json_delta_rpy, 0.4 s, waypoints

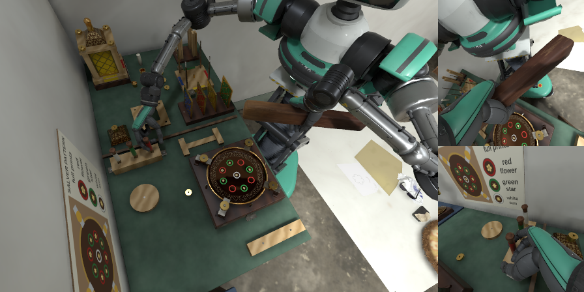R 594 -235 90, 4 68 -73, 97 -20 -13, 20, tips 18 23 124, 20 75 125, 5 41 111, -10 38 59, -21 38 55. L 303 126 287, 22 20 -96, 79 54 29, 0, tips 17 -53 119, 20 -62 124, 4 -55 123, -12 -55 120, -27 -64 109. Base. Camera 755 188 805, -40 -31 -86, -71 70 8

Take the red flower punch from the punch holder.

{"right": {"position": {"x": -0.5, "y": -3.3, "z": 1.9}, "grip": 0.19, "thumb": {"thumb_x": -0.2, "thumb_y": 0.2, "thumb_z": 0.0}, "index": {"index_x": 3.3, "index_y": -4.7, "index_z": -0.8}, "middle": {"middle_x": 0.1, "middle_y": 0.1, "middle_z": -1.8}, "ring": {"ring_x": -0.2, "ring_y": -0.2, "ring_z": -0.4}, "little": {"little_x": 0.0, "little_y": 0.2, "little_z": 1.0}}, "left": {"position": {"x": -0.1, "y": -0.3, "z": 1.3}, "rotation": {"roll": -0.2, "pitch": 0.1, "yaw": 0.0}, "thumb": {"thumb_x": 1.4, "thumb_y": -15.1, "thumb_z": -8.1}, "index": {"index_x": 0.0, "index_y": 14.0, "index_z": -5.1}, "middle": {"middle_x": 0.1, "middle_y": 0.4, "middle_z": -0.2}, "little": {"little_x": 0.1, "little_y": 2.1, "little_z": -0.4}}, "base": {"forward": 0.2, "left": 0.1, "turn_left": 0.0}}
